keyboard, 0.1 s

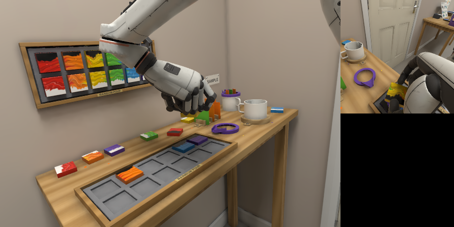R 49 164 606, 17 89 41, 93 0 -38, 26, tips 24 33 155, 24 97 156, 9 64 89, -14 61 80, -31 59 72. Base. Camera 280, -3 26 97, 100 10 0

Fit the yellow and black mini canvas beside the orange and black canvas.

> a17 f1 s16 e3 x15
